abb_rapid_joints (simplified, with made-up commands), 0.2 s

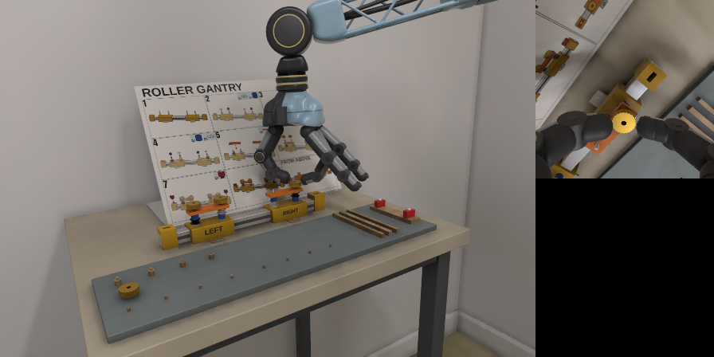R joints 73 84 76 78 -81 78 -163, 700 -474 68, -1 1 -100, -97 24 1, 22, tips 0 -24 158, 30 125 157, 0 22 160, -30 122 159. Torso joints 620. Camera 618 261 272, 18 -95 -26, -98 -17 -5
MoveAbsJ [72.6,84.5,76.1,77.9,-81.0,78.0,-162.8], v10, fine, tool0;
g_MoveTo 22.3;
Set_thumb [0.0,-23.9,158.3];
Set_index [30.3,124.6,156.7];
Set_middle [0.0,21.7,160.4];
Set_ring [-30.3,122.0,159.4];
Set_torso [619.8];

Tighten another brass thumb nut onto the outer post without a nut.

MoveAbsJ [72.6,84.5,76.1,77.9,-81.0,78.0,-162.4], v10, fine, tool0;
g_MoveTo 18.5;
Set_thumb [0.0,-21.4,158.3];
Set_index [30.3,123.8,157.2];
Set_middle [0.0,18.7,160.4];
Set_ring [-30.3,125.5,156.0];
